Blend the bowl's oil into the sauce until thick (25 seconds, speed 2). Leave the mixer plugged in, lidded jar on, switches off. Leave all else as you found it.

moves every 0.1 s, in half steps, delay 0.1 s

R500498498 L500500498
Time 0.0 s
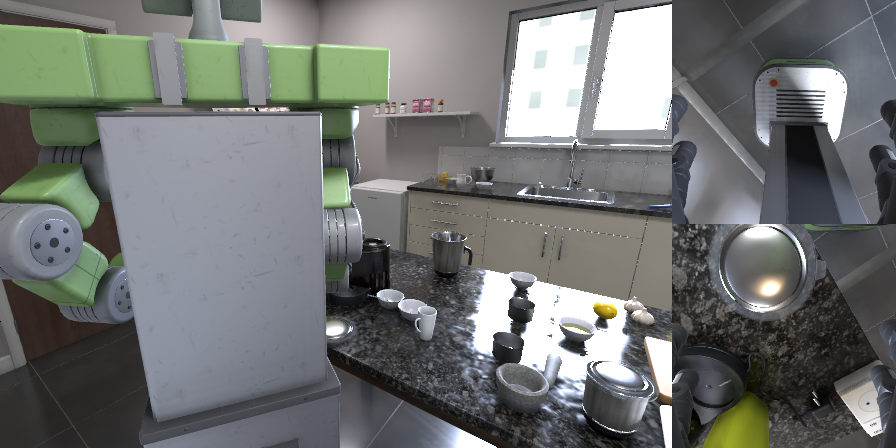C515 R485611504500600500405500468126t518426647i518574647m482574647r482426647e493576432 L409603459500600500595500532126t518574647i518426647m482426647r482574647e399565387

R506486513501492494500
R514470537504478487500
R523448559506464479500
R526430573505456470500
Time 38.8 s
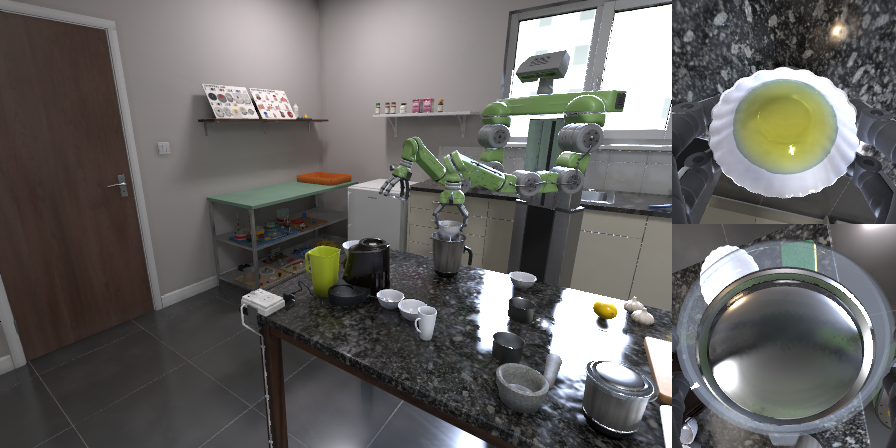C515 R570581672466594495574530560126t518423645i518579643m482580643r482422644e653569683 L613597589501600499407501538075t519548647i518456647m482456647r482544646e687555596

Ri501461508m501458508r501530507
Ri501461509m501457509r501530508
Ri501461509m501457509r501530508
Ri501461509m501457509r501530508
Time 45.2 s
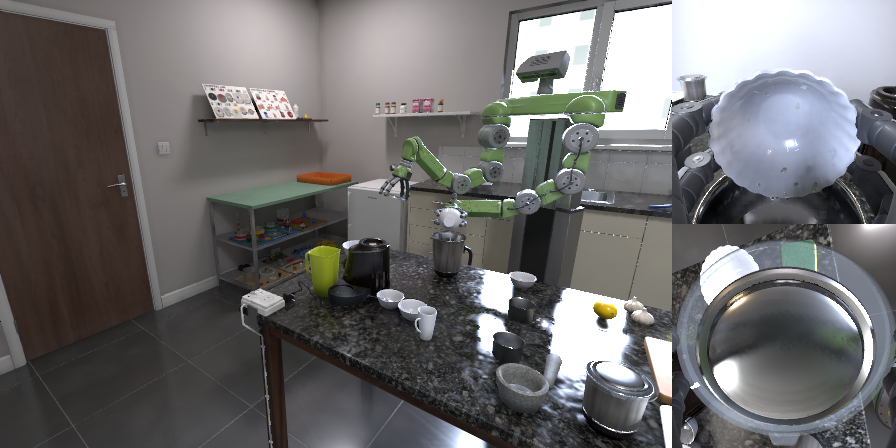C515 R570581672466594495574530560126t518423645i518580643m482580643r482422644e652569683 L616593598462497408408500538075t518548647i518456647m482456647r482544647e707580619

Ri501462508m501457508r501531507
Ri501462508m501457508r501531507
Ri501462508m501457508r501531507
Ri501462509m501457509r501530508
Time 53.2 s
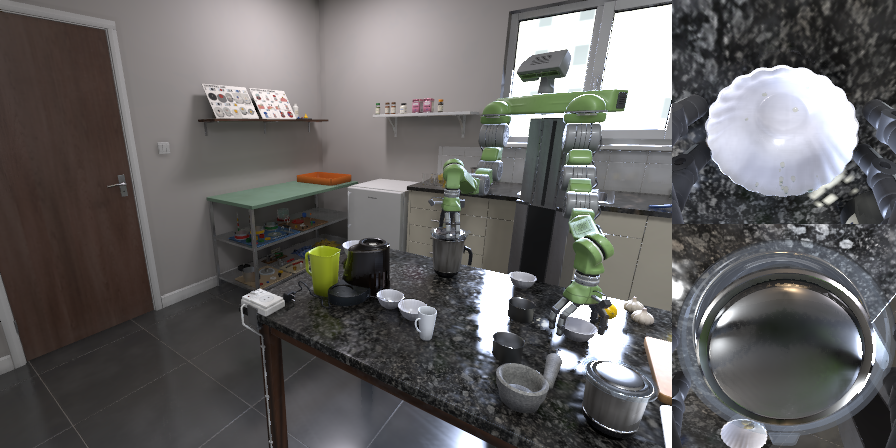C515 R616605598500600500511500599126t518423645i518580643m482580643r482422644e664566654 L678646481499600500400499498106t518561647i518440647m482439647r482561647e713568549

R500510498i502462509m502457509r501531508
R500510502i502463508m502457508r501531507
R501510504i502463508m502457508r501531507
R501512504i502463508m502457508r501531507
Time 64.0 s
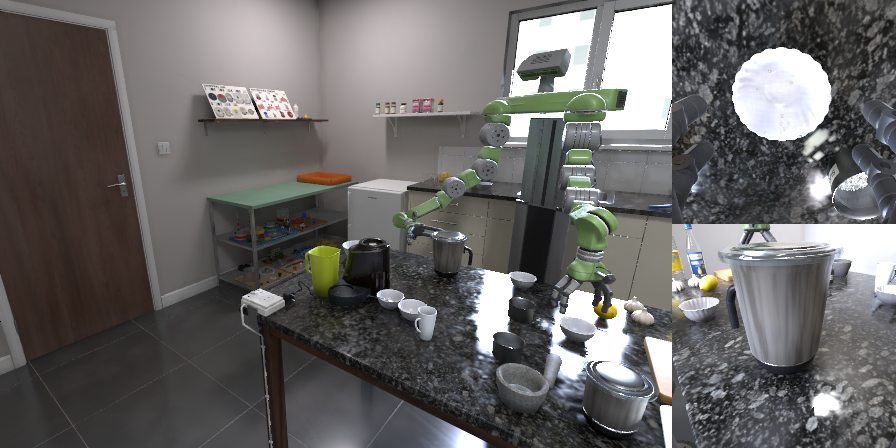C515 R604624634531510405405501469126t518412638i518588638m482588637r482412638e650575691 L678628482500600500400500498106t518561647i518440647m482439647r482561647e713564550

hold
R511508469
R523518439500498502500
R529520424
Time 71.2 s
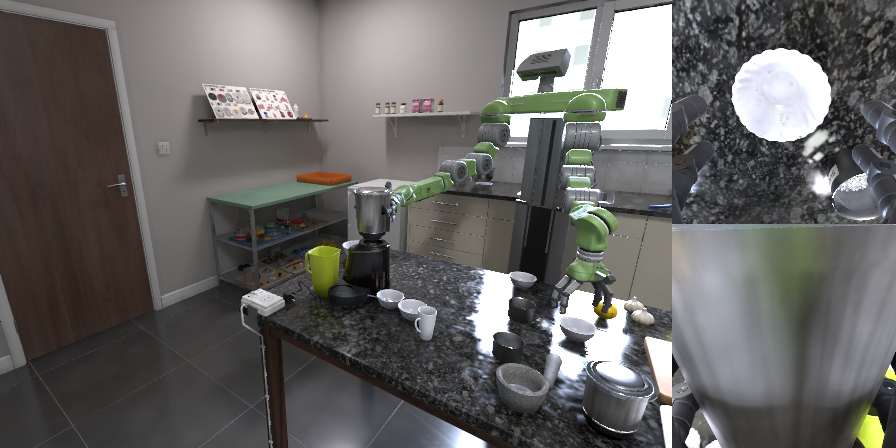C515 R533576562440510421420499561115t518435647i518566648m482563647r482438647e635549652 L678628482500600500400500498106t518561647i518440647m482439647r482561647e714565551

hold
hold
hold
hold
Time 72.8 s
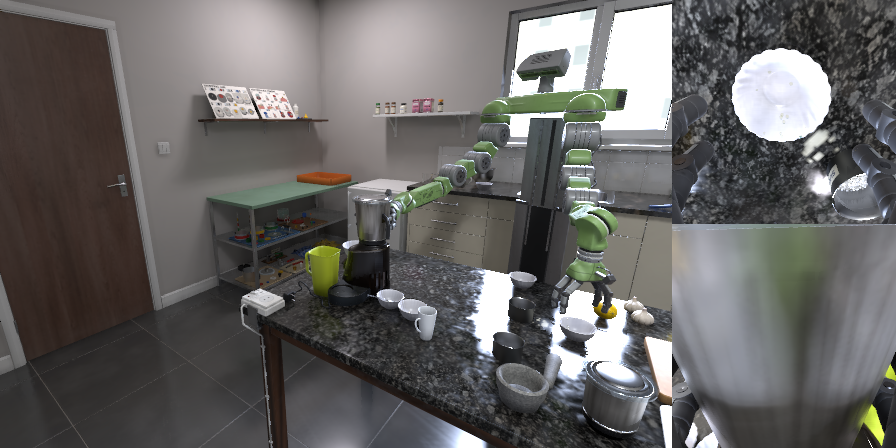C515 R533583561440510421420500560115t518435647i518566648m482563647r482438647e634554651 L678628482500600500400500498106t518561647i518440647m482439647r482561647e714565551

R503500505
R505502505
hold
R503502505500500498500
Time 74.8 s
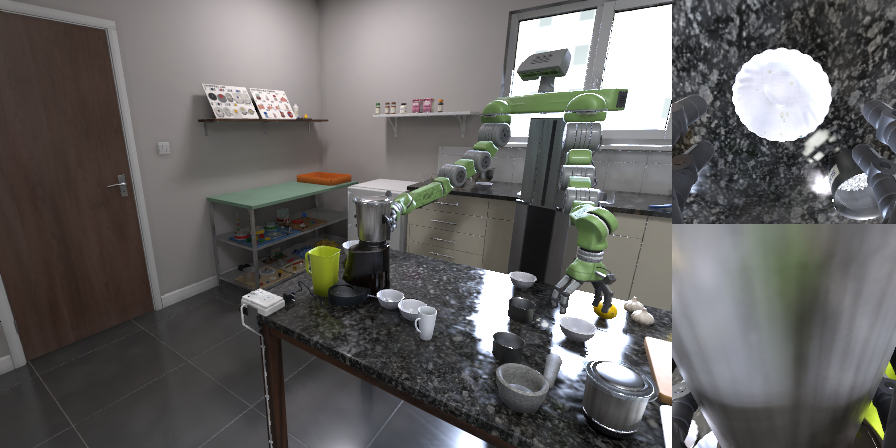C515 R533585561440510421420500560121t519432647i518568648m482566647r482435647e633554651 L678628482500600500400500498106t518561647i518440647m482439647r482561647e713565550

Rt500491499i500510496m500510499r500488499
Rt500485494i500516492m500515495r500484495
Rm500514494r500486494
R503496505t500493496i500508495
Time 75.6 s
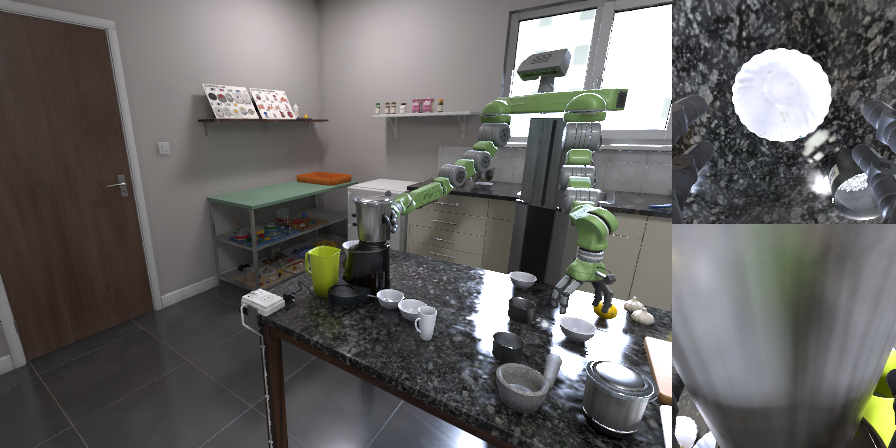C515 R533585561440510421420500560126t519417641i518584641m482583641r482417641e633554651 L678628482500600500400500498106t518561647i518440647m482439647r482561647e713565550

hold
hold
hold
hold
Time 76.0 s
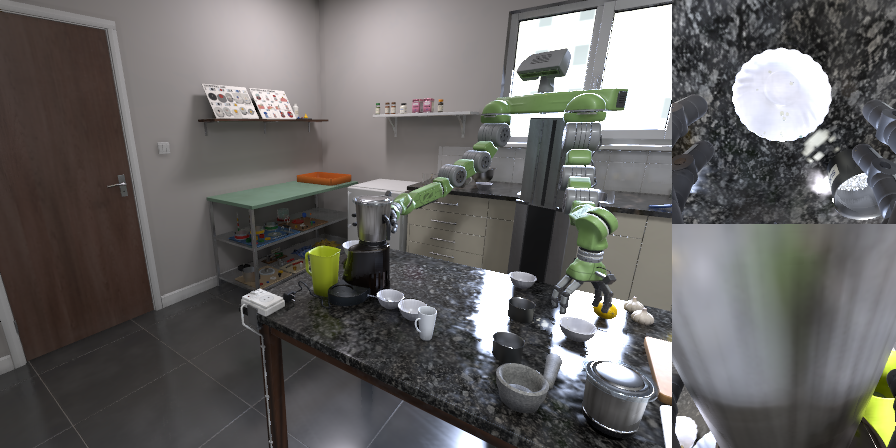C515 R533585561440510421420500560126t519417641i518583641m482583641r482417641e633554651 L678628482500600500400500498106t518561647i518440647m482439647r482561647e713565550

R503498505
Re500508500
hold
hold
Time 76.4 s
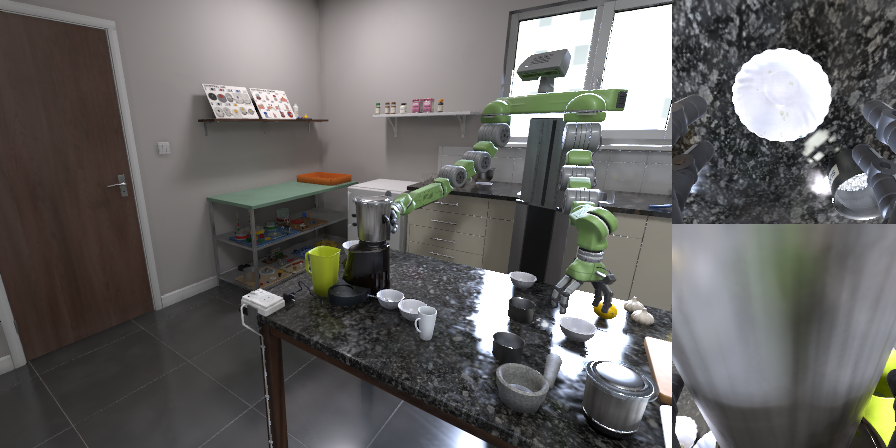C515 R533585561440510421420500560126t519417641i518583641m482583641r482417641e634555651 L678628482500600500400500498106t518561647i518440647m482439647r482561647e713565550

hold
hold
hold
hold
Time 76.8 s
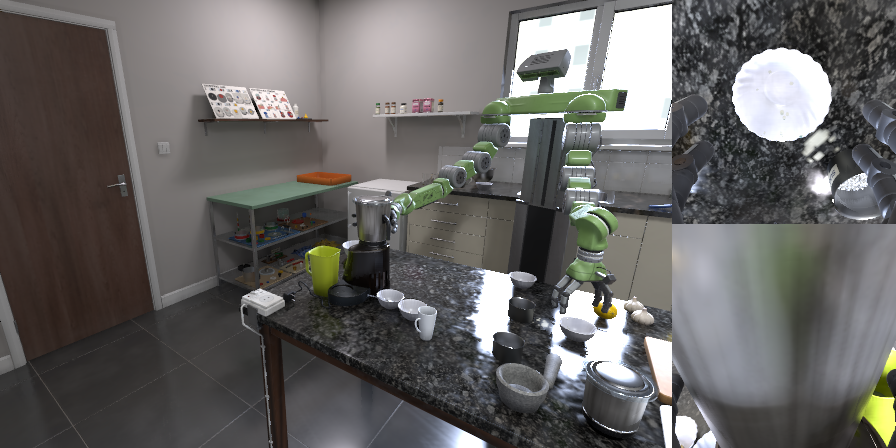C515 R533585561440510421420500560126t519417641i518583641m482583641r482417641e634555651 L678628482500600500400500498106t518561647i518440647m482439647r482561647e714565551

R522496528t500497498i500503498m500503498r500497498 L502488498485498495500t500496500i500502500m500503500r500498500
R542494554t500491494i500508494m500508494r500491494 L505478493471496491500t500490500i500508500m500509500r500493500
R558496577t500490493i500509493m500510493r500490493 L509470493463494490500t500487500i500512500m500512500r500489500
R568490589 L510464490455492488500i500512500m500512500r500489500
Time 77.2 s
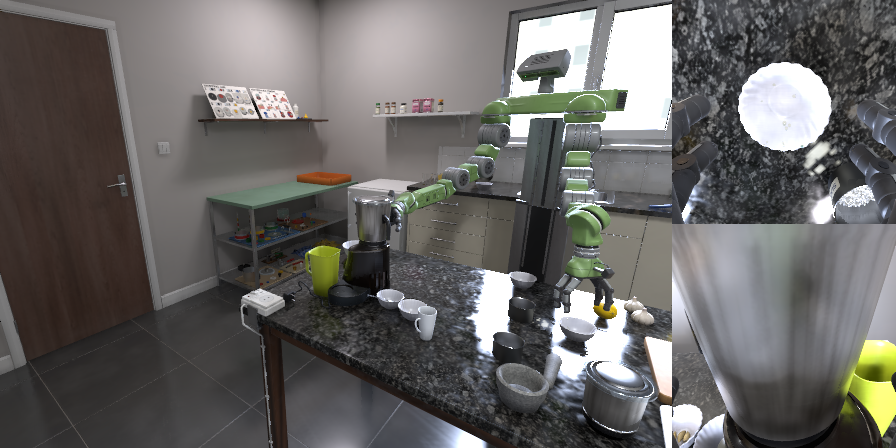C515 R539584568440510421420500561126t519412638i518587638m482587638r482412638e639558656 L679626479505599486400504495095t518555647i518444647m482445647r482557647e714568555

R569500597492504501500t500508505i500495504m500495504r500506504 L506460487449492487500t500494500i500512500m500512500r500489500
R558518603473512504500t500508506i500495504m500494505r500504503e581558562 L496448485445494491500t500497500i500512500m500512500r500489500
R538530612460520507500i500494504m500496503r500505503e576584555 L486438487440496494500t500496500i500512500m500512500r500489500e508524560
R511520624458532509500t500505503i500493504m500494504r500506504e539558531 L475426492439498500500t500494500i500505500m500505500r500489500e510522559
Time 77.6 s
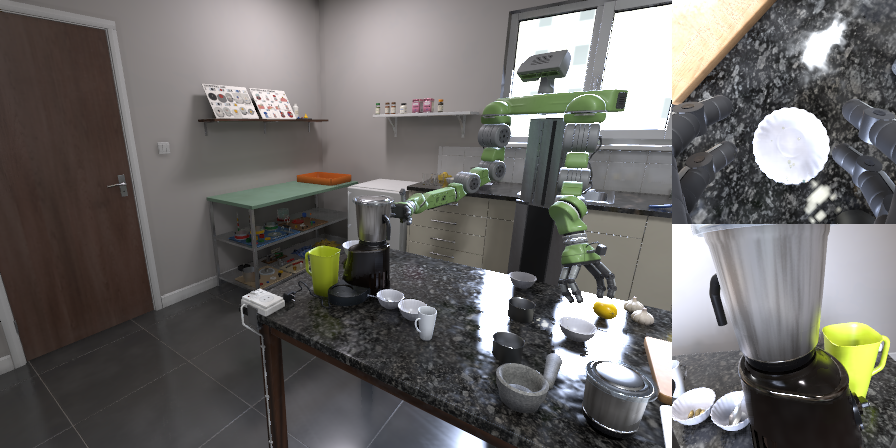C515 R553587593433497426426509566126t519415640i518586639m482587639r482413638e662571673 L679613475513583445401507487070t518546647i518460647m482461647r482542647e716576570

R492508632461542512500t500504503i500494504m500492505 L466416498439502504500t500492500i500505500m500505500r500495500
R483502637469548513500t500504502m500493504 L459408505440506508500t500491500i500504500m500503500r500495500
R485502635478548510500t500503502i500496503m500493504r500505503 L453404514441512510500t500498500i500505500m500505500r500496500
R483496635482550509500t500503502i500495503m500494503r500505503 L445398523443516515500t500492499i500516497m500516497r500484497
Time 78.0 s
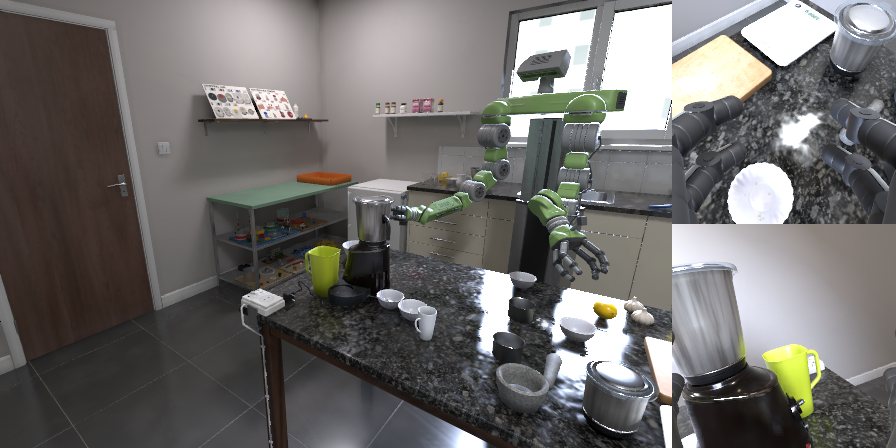C515 R550588618417478449445520581126t519420643i518581643m482580643r482418642e669578678 L671595474508556417401497489057t518538647i518465647m482465647r482536647e718580578

R485498633486550508500i500494503m500495503 L440398532444520517500t500497500i500501500m500501500r500499500
R487502634489550504500t500503502i500494503m500495502r500504503 L436398540448524518500t500497500
R493506635490552500500t500504502i500494502m500495501r500504503 L433404547452528518500i500493501r500507501
R497506635492552499500t500504502m500495501r500505502 L431408557456532519500
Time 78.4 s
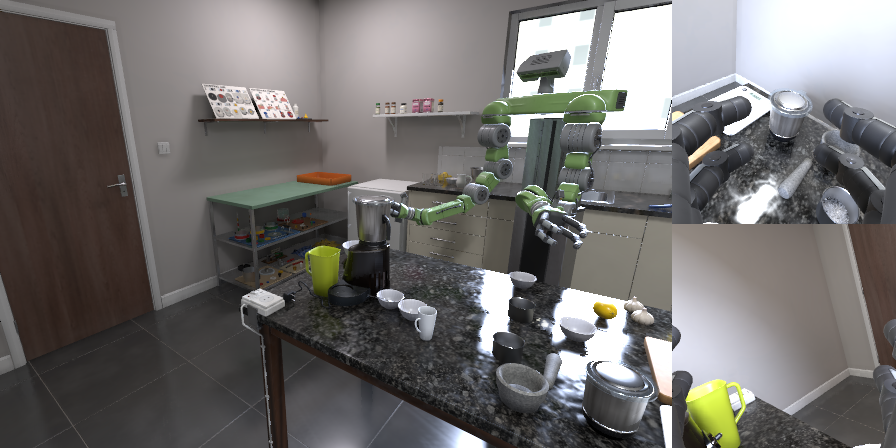C515 R547587647406471483476526593126t519423645i518575646m482574646r482422645e675582682 L657572482488519403402483509049t518534646i518469647m482469646r482532647e722584587

R504510634494552497500t500504501i500495500m500495500r500507501 L434414564462534518500
R510510634493554495500t500504500i500495500m500495500r500506500 L433420572465536516500m500499500
R516514631493554493500t500504500i500495500m500496500r500505500 L434426578467540515500
R522518632494552489500t500504500i500495500m500496500r500505500 L433432584471542513500
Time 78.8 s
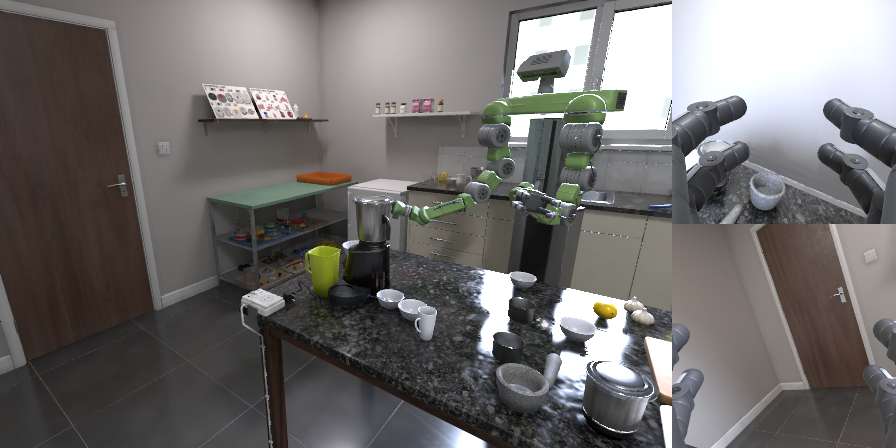C515 R548589677406474521512531594124t519428647i518568647m482567647r482430647e677581684 L642552497463489408411477539052t518534646i518466647m482467646r482534647e725587592

R527520628492552485500t500504500i500495500m500496500r500505500 L436442591474544512500
R535524628493554483500t500504500i500496500m500496500r500505500 L437450597476546510500
R542524623491552480500t500504500i500496500m500496500r500505500 L438458601479548507500
R549528620488552476500t500504500i500496500m500496500r500505500 L439468607481548503500
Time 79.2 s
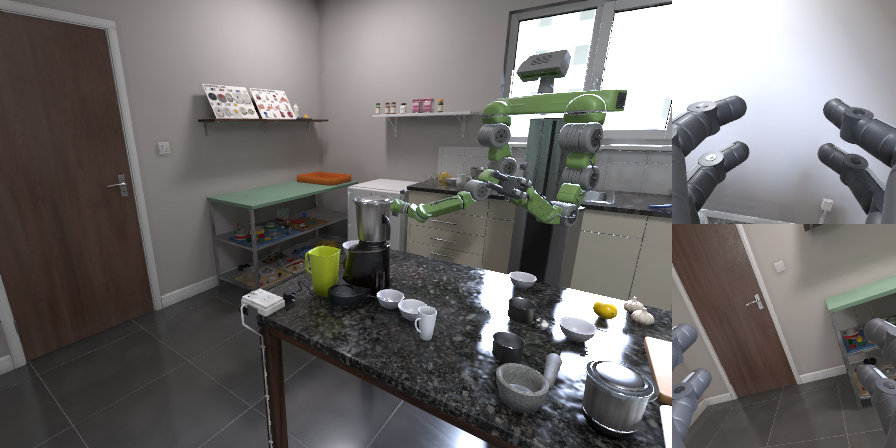C515 R554594706418486556549532581113t519434647i518562647m482562647r482437647e677578685 L627540518437470428430480569052t518534647i518466647m482466646r482534647e729588596

R552530610486550473500t500504500i500496500m500496500r500505500 L446480604484546499500
R553530592484544473500t500504500i500496500m500496500r500505500e501532506 L453490596489542496500
R552528578484540475500t500504500i500496500m500496500r500505500e503544507 L459496586491538494500e511468506
R551528570482536475500t500504500i500496500m500496500r500505500 L464502583491536492500
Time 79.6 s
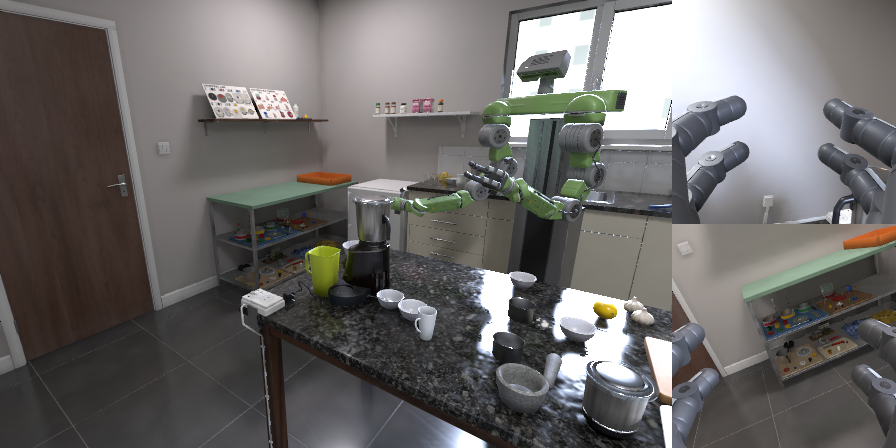C515 R567602731443509582581526553102t519440647i518557647m482557647r482443647e678581687 L614536541417465456457489590052t518534647i518466647m482466646r482534647e733582598

R552528564478534472500t500504500i500496500m500496500r500505500 L462506595491540490500
R555528560474534473500t500504500i500495500m500496500r500505500e487488506 L467516598494540489500e519400509
R558530552470532471500t500504500i500495500m500496500r500505500e488500508 L463532613493544481500e506460503
R557524544467528470500t500504500i500495500m500496500r500505500e491500505 L458536615494544477500e498476500
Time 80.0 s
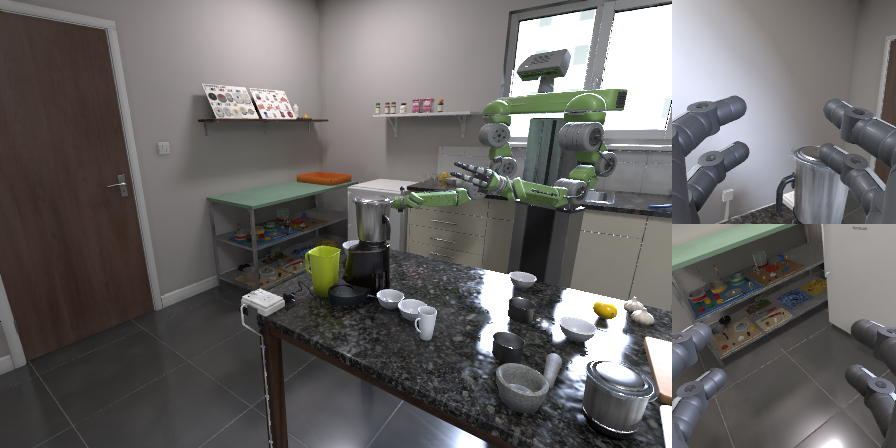C515 R578609743466530589594517531093t518444647i518553647m482553647r482448647e676578688 L608538558408468477477496597052t518534647i518466647m482466646r482534647e737565600

R555520534461526469500t500504500i500495500m500495500r500505500e493496507 L463548613497542471500e494482499
R553520523452524470500t500504500i500495500m500495500r500505500 L470562606497538467500e494494499
R545504512448518473500t500504500i500495500m500495500r500505500e480478509 L475568601496532463500e490496498
R536492502443510478500t500504500i500495500m500495500r500505500e486490510 L479576598495528459500e484498497
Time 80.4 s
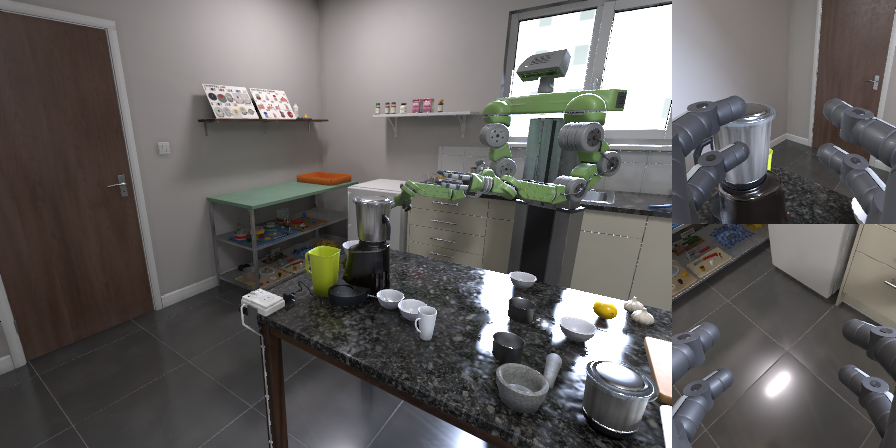C515 R590614749491562578599501510082t518449647i518547647m482548647r482454647e673576690 L600549584401489506506501600052t518534647i518466647m482466646r482534647e736562600

R526478492440502486500t500504500i500495500m500495500r500505500e485496514 L483586590496522455500e480500499
R511456486438496494500t500504500i500495500m500495500r500505500 L486590583496516451500e474498500
R501436482439490502500t500504500i500495500m500495500r500505500e481466519 L492598570493508446500e469502501
R493414481443484511500t500504500i500495500m500495500r500505500 L495600556491498446500e463506504
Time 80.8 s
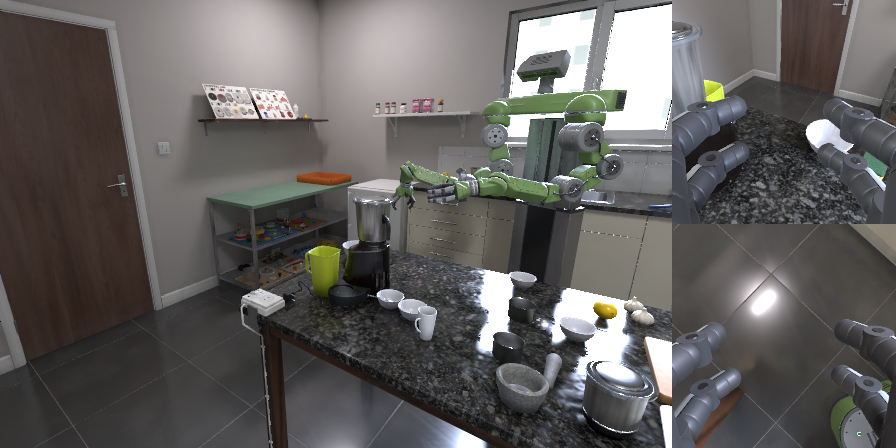C515 R594609746497590543599497512072t518454647i518542647m482543647r482459647e668572695 L596569604405524521521499598052t518534647i518466647m482466646r482534647e733562600

R491412482453482514500t500504500i500495500m500495500r500505500 L498592538490490450500e459512505
R490416488463482516500t500505500i500495500m500495500r500505500 L500568524491488460500e458512507
R495442493476488512500t500505500i500495500m500495500r500505500 L504546513494490473500e471510505
R499474496t500505500i500495500m500495500r500505500
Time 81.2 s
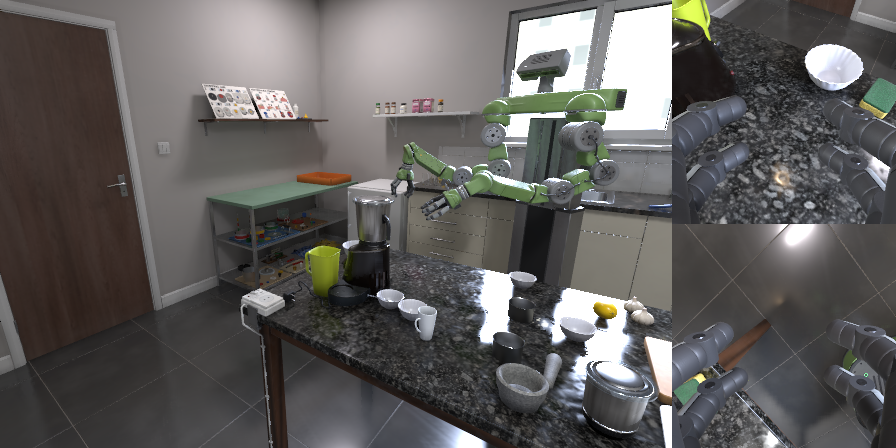C515 R592592741483598511596514524061t518459647i518536647m482537647r482465647e665563702 L595589612417555512515501599052t518534647i518466647m482466646r482534647e725565601

R502492498t500505500i500495500m500495500r500505500
R502498498500500500500t500505500i500495500m500495500r500505500
Rt500505500i500495500m500495500r500505500
Rt500505500i500495500m500495500r500505500 L502500500
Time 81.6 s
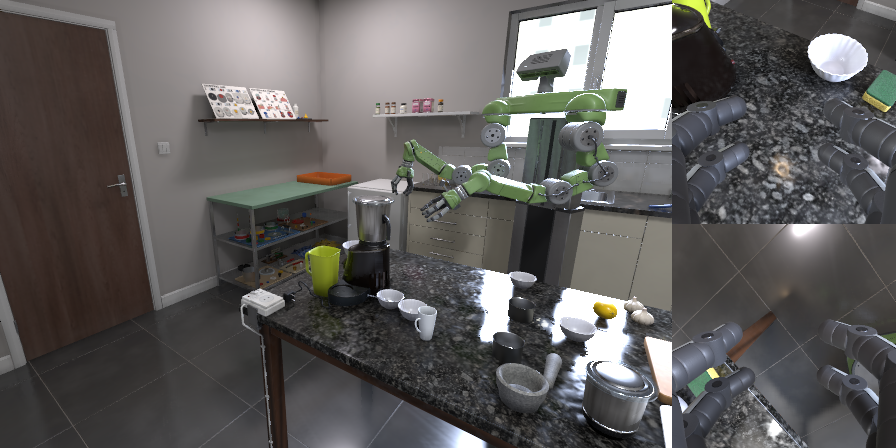C515 R591590741482598508596515525050t518465647i518531647m482531647r482470647e665561703 L596590612419557511513501599052t518534647i518466647m482466646r482534647e723565602

Rt500505500i500495500m500495500r500505500
R503500496t500505500i500495500m500495500r500505500
Rt500506500i500495500m500495500r500505500
R503500496t500506500i500495500m500495500r500505500
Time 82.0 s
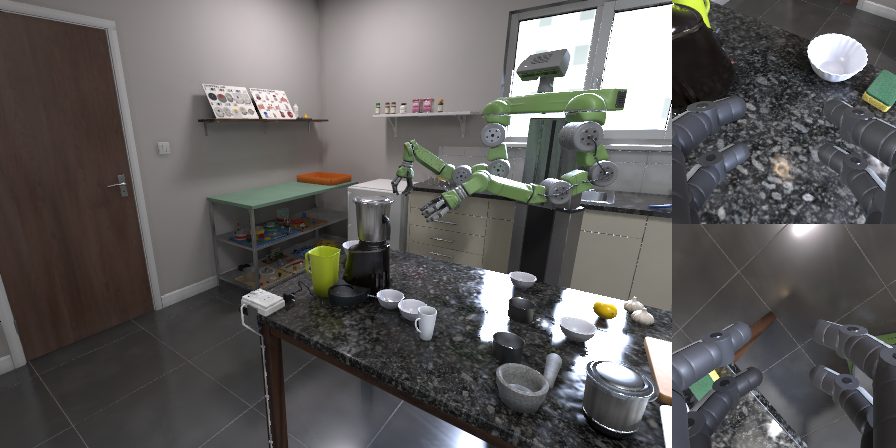C515 R591590741482598508596515524038t518471647i518525647m482526647r482476647e665561703 L595590612419557511513501599052t518534647i518466647m482466646r482534647e723565602

Rt500506500i500495500m500495500r500505500
Rt500506500i500495500m500495500r500505500
Rt500506500i500495500m500495500r500505500
Rt500506500i500495500m500495500r500505500
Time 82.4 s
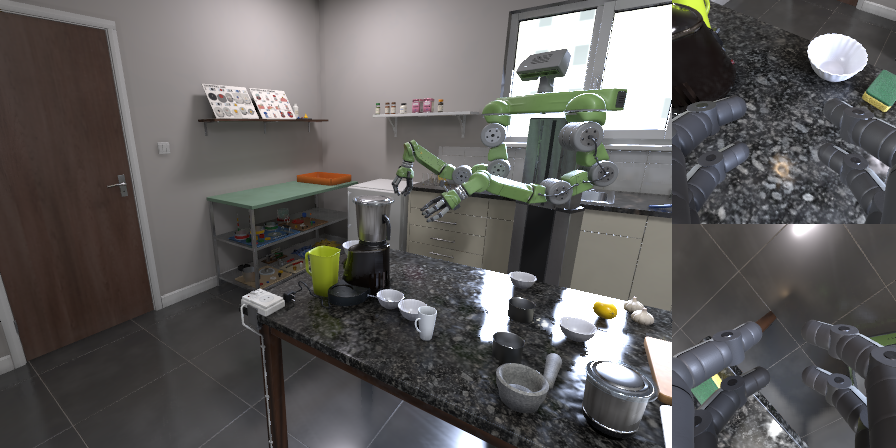C515 R591590740482598509596515524024t518479647i518519647m482520647r482482647e665562703 L595590612419557511513500599052t518534647i518466647m482466646r482534647e723565602

Rt500506500i500495500m500495500r500505500
Rt500506500i500495500m500494500r500505500
Rt500506500i500495500m500494500r500505500
Rt500506500i500495500m500494500r500505500
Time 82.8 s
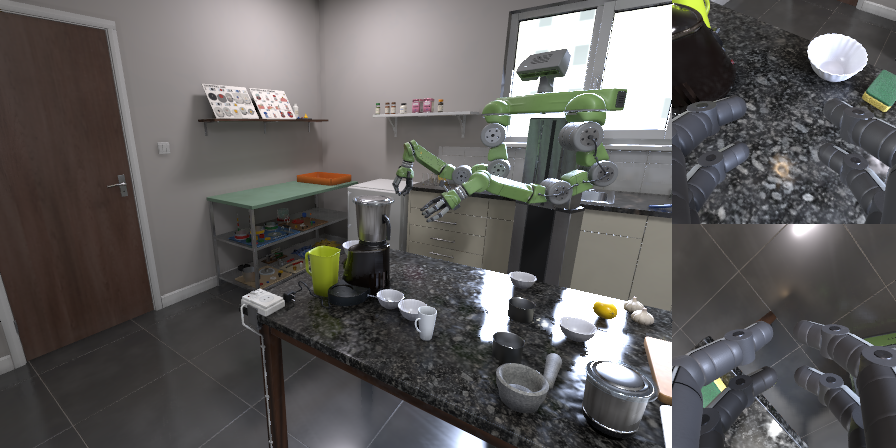C515 R591590741482598509596515524011t518486647i518514647m482514647r482487647e665562703 L595590612419557511513500599052t518534647i518466647m482466646r482534647e723565602

Rt500506500i500494500m500494500r500505500
Rt500506500i500494500m500494500r500505500
Rt500505500i500494500m500494500r500505500 B500498501
Rt500504498i500494497m500494497r500506497 B499495504
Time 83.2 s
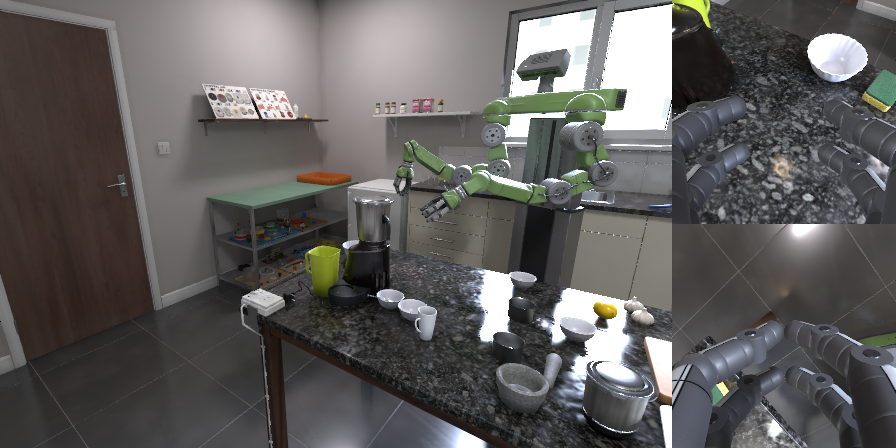C515 R591590741482598509596515524000t518493647i518508647m482508647r482493647e665562703 L595590612419557511513500599052t518534647i518466647m482466646r482534647e723565602

Rt500512494i500483491m500483491r500517491 B499490507
Rt500505498i500493497m500493497r500507497 B498486509
B497483511
Ri500495498m500495498 B497479514
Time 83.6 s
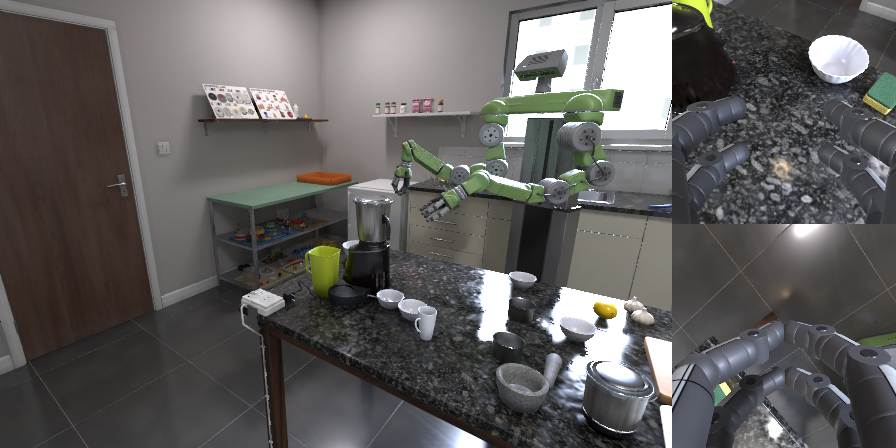C515 R587590742482598508595515527000t518494647i518507647m482506647r482494647e661562707 L595590613418557509511500599052t518534647i518466647m482466646r482534647e722565607

Rt500504498r500506498 B497475516
B497472519
B496469521
Rt500503498r500505497 B496466523
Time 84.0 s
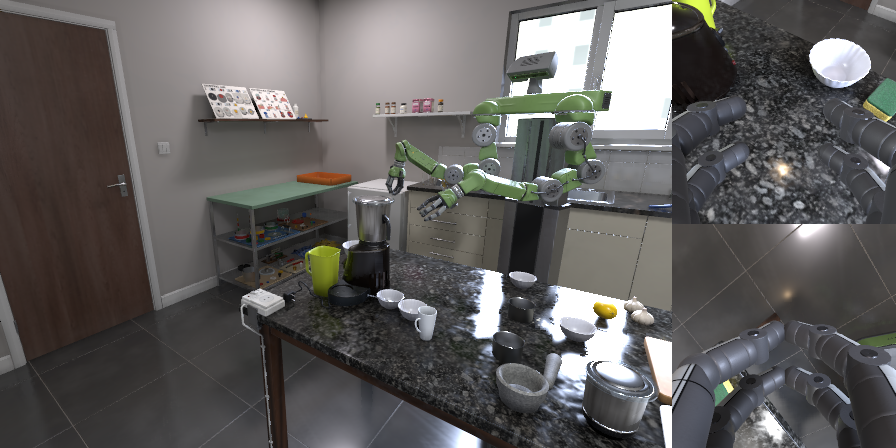C515 R578590745481598507593515532000t518495647i518507647m482506647r482494647e654562714 L593590617418557504505500600052t518534647i518466647m482466646r482534647e721565618

L502498500 B495463525
Ri500495498 B495459527
Rm500495498r500505498 B495456529
B495454531
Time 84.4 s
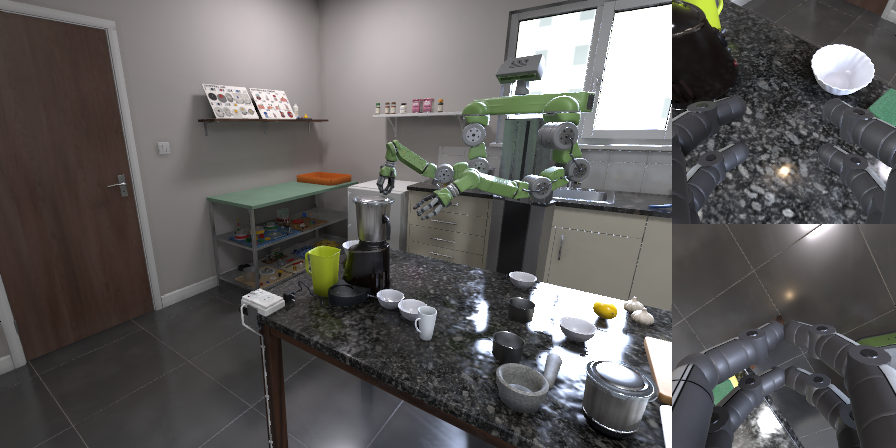C515 R566590748481598506591515539000t518494646i518506647m482506647r482494646e646562721 L590590621418557498498500600052t518534647i518466647m482466646r482534647e718565629

B494451533
Rr500505498 B494448535
Rm500496498 B494446536
Ri500496498 B494444538
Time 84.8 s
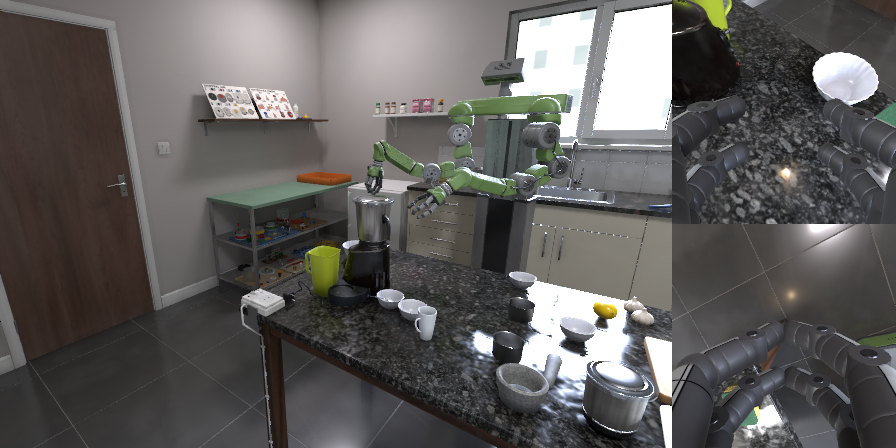C515 R546590751480598503586515549000t518494646i518506647m482506647r482494646e627562735 L585590628419557489486500599052t518534647i518466647m482466646r482534647e710565653

Rt500503499 B493442539
Rt500503498 B493441540
B493440540
Rt500502498r500504498 B494439541
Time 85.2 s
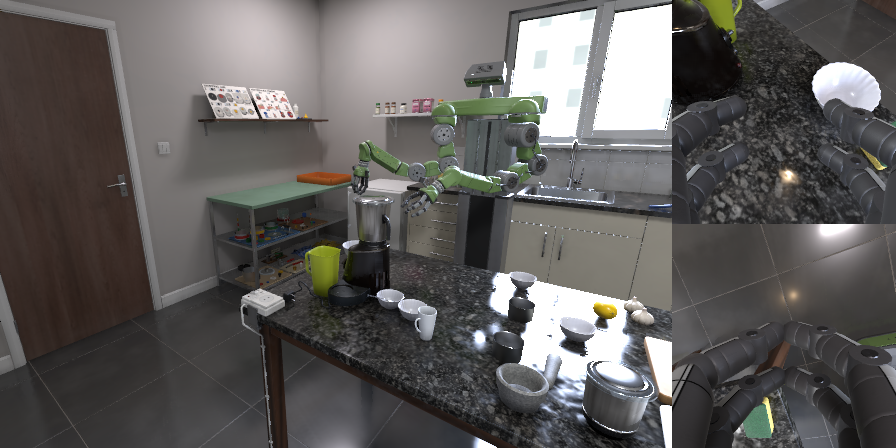C515 R528590752480598501580515558000t518494646i518507646m482506646r482494646e613562743 L580590634420557480476500597052t518534647i518466647m482466646r482534647e703565669

B494437542
B493436543
Rt500503499m500496498 B493435543
B493436543
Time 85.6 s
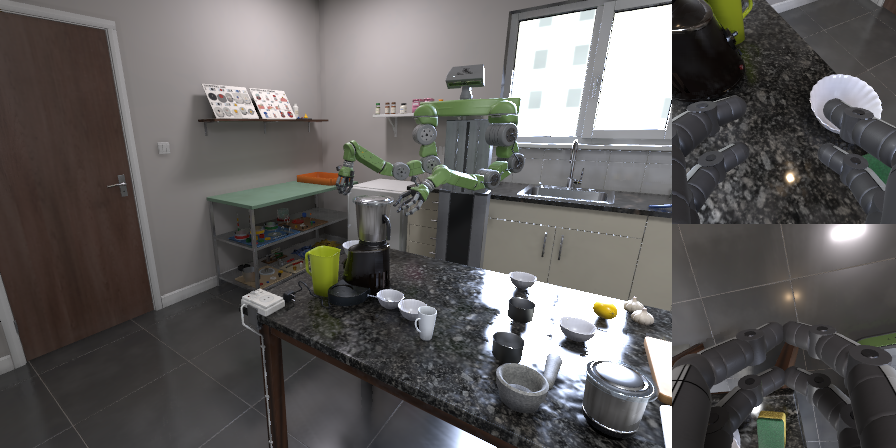C515 R506590749480598499572515568000t518493646i518506646m482506646r482494646e592562752 L573590639424557470463500593052t518534647i518466647m482466646r482534647e691565690

B493436543
B493436543
B493436543
B493436543
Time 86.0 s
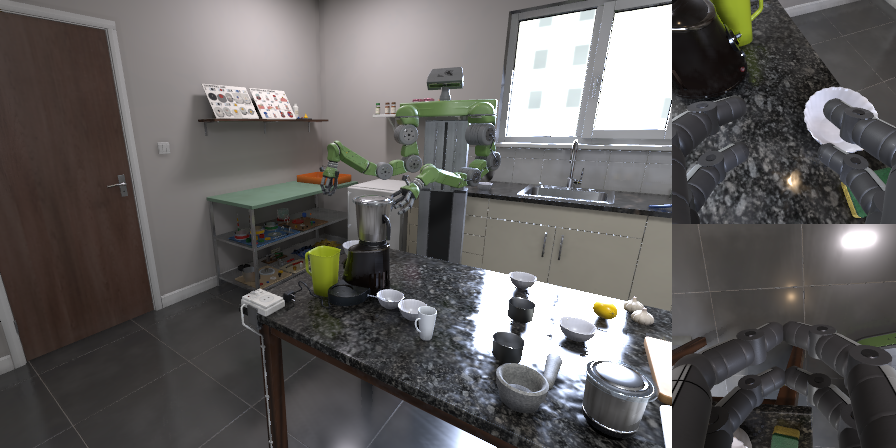C515 R484590745481598496562515577000t518493646i518506646m482506646r482494646e569562758 L565590645428557460451501587052t518534647i518466647m482466646r482534647e675565710

B494437542
B494439541
B493440540
Rm500497498 B493441540
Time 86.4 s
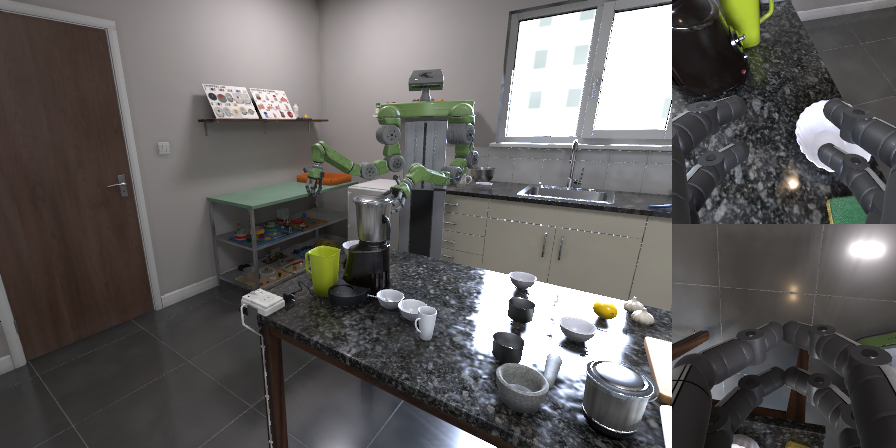C515 R464591738481598494552515584000t518493646i518506646m482506646r482494646e545562762 L556590648434557451441501580052t518534647i518466647m482466646r482534647e657565728

Ri500497498 B494443539
B494445537
Rt500502499 B494447535
Ri500497499 B494449534
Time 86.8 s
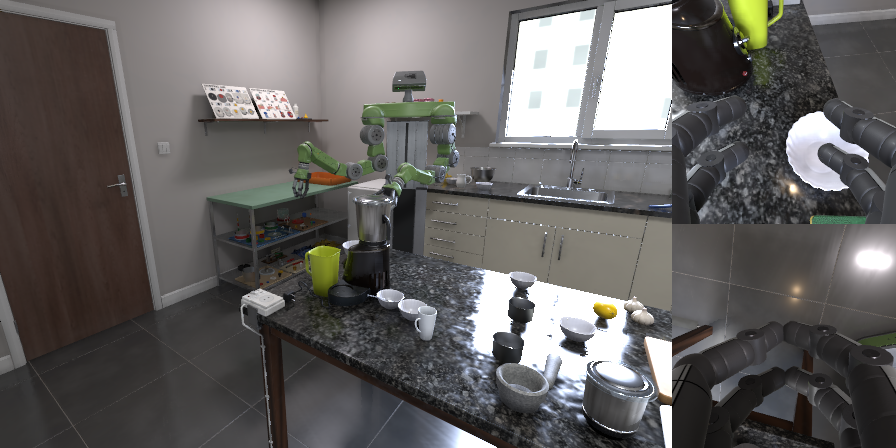C515 R446590729482598491541515590000t518494646i518507646m482507646r482494646e524561762 L549590651440557444432501573052t518534647i518466647m482466646r482534647e639565742

Rt500502499 B494452532
B495454531
B495457529
B495460527
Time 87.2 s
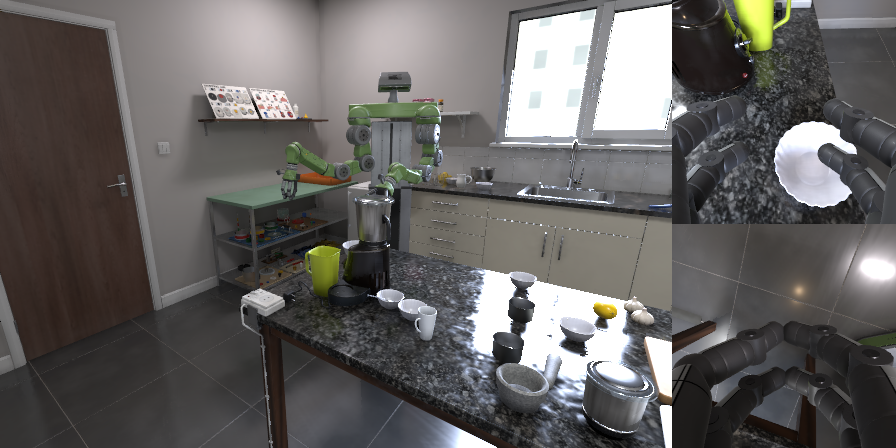C515 R432590719483598490532515593000t518494646i518507646m482507646r482494646e506561760 L542590652446557438425501566052t518534647i518466647m482466646r482534647e622565752

B495463525
B496466523
Ri500496499 B496470520
B497473518
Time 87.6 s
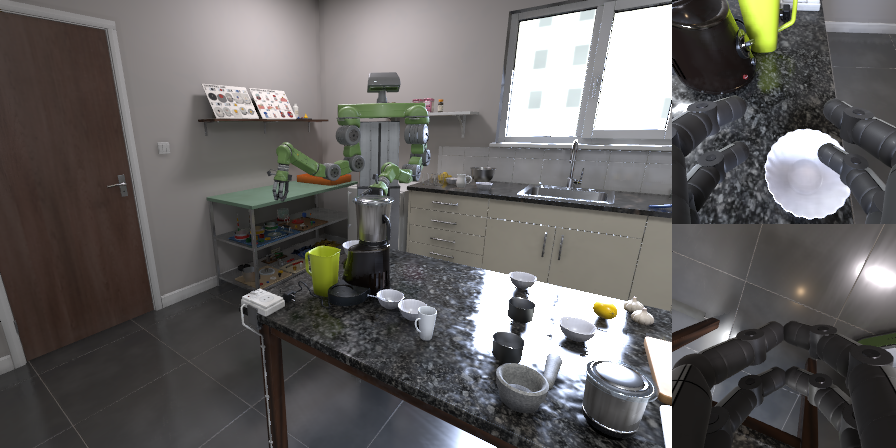C515 R422591712484598489525515595000t518494646i518507646m482507646r482494646e492561758 L537590653451557434420501560052t518534647i518466647m482466646r482534647e609565758

B497476516
B497480514
B497484511
Rt500503499 B498488508
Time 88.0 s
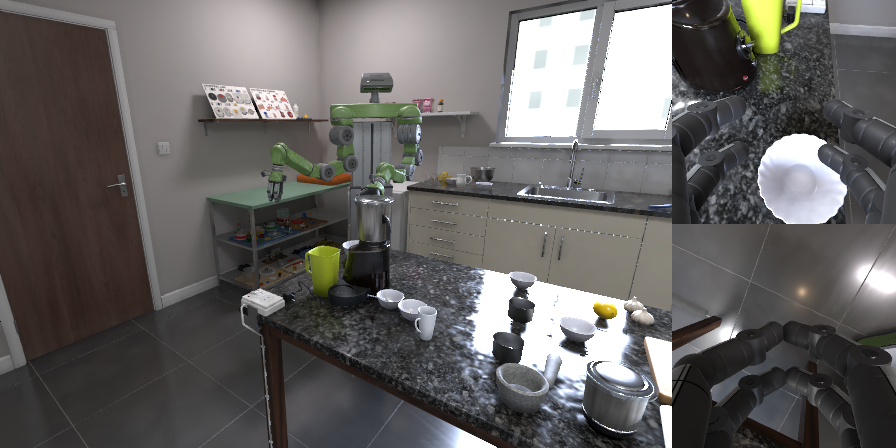C515 R416591706485598488521515597000t518493646i518506646m482507646r482494646e482561755 L533590653454557432417501556052t518534647i518466647m482466646r482534647e599565763

B499491506
B500495503
Rr500503498
B500498501
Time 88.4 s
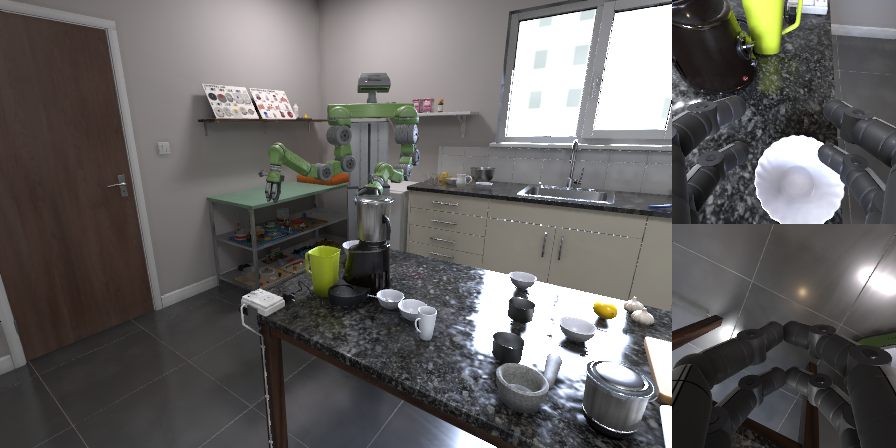C515 R414591705485598488520515597000t518494646i518506646m482507646r482494646e480561755 L532590653455557431417501555052t518534647i518466647m482466646r482534647e597565763

B500496503
Rr500503499 B500493505
B500490506
B500487507
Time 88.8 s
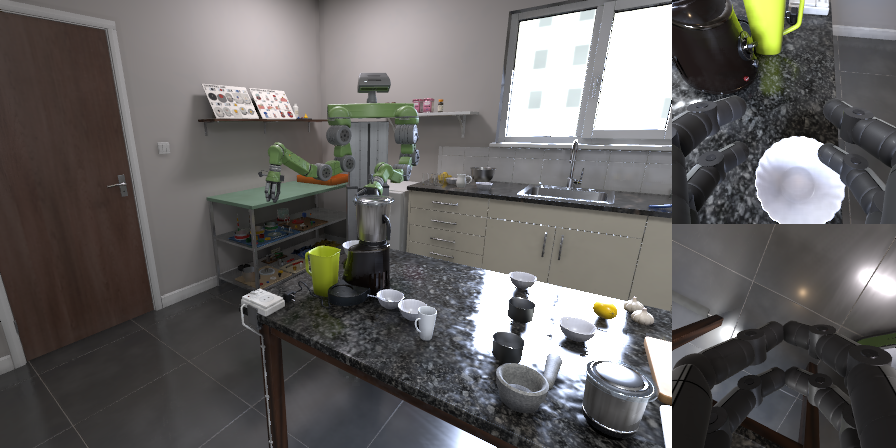C515 R414590703485598487518515597000t518494646i518506646m482507646r482494646e479562754 L532590652456557431416500554052t518534647i518466647m482466646r482534647e595565763

B501485508
B501482510
Rt500502499 B501480512
R502498502 B501478513
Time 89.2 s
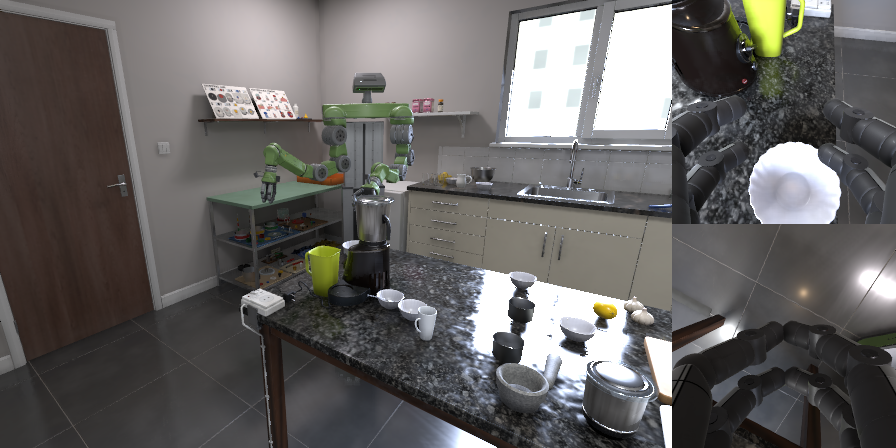C515 R409590698485598487516515598000t518494646i518506646m482507646r482494646e473562751 L528590651458557430415500552052t518534647i518466647m482466646r482534647e589565764

B501476514
B501473516
B501470517
B501468518
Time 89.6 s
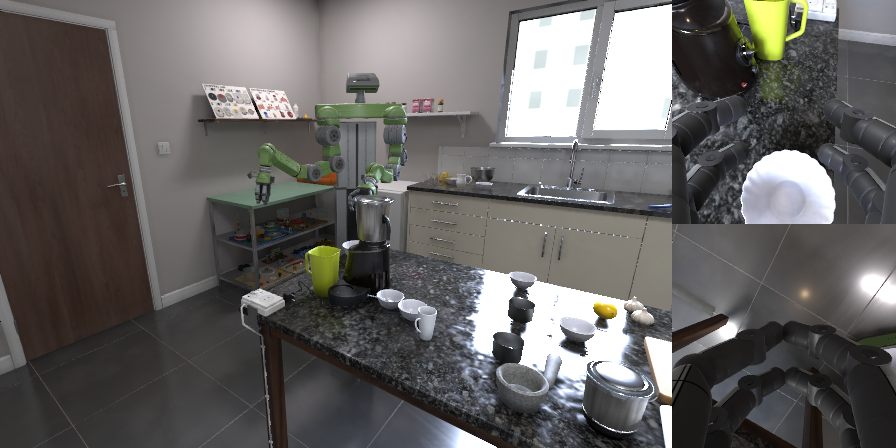C515 R402590691486598486511515598000t518493646i518506646m482507646r482494646e465562747 L524590649461557428412500548052t518534647i518466647m482466646r482534647e580565765

B502466520
B502463522
B502461522
B502459523
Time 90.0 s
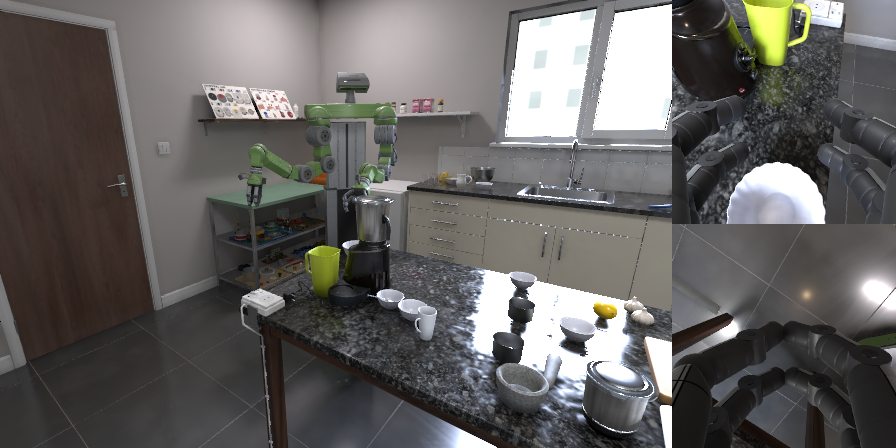C515 R393590679487598485504515599000t518493646i518506646m482507646r482494646e449562738 L517590645466557425409500542052t518534647i518466647m482466646r482534647e563565764

B502458525
B502456526
B503453527
B503451528
